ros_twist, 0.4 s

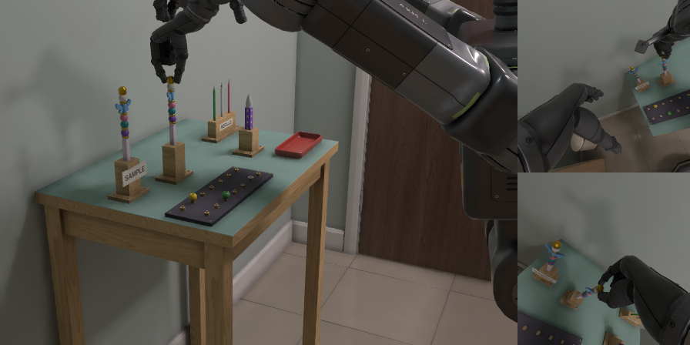R 666 -196 214, 0 0 -100, 99 -17 0, 1, tips 10 36 125, 19 59 125, 7 44 74, -10 40 66, -22 41 59. L 502 54 377, 0 0 -100, -100 0 0, 96, tips 15 12 123, 21 -106 124, 4 -106 125, -13 -107 122, -28 -104 102. Camera 155 1012 507, 24 -90 -36, -96 -26 1

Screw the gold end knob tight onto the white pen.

right_twist: {linear: {x: 0.000, y: 0.000, z: 0.000}, angular: {x: 0.00, y: 0.00, z: 0.00}}
right_gripper: {position: 0.003}
right_thumb: {thumb_x: 0.003, thumb_y: -0.023, thumb_z: 0.004}
right_index: {index_x: -0.005, index_y: 0.022, index_z: 0.004}
right_middle: {middle_x: 0.000, middle_y: 0.000, middle_z: 0.000}
right_ring: {ring_x: 0.000, ring_y: 0.000, ring_z: 0.000}
right_little: {little_x: 0.000, little_y: 0.000, little_z: 0.000}
left_twist: {linear: {x: 0.000, y: 0.000, z: 0.000}, angular: {x: 0.00, y: 0.00, z: 0.00}}
left_gripper: {position: 0.096}
left_thumb: {thumb_x: 0.000, thumb_y: 0.000, thumb_z: 0.000}
left_index: {index_x: 0.000, index_y: 0.000, index_z: 0.000}
left_middle: {middle_x: 0.000, middle_y: 0.000, middle_z: 0.000}
left_ring: {ring_x: 0.000, ring_y: 0.000, ring_z: 0.000}
left_little: {little_x: 0.000, little_y: 0.000, little_z: 0.000}
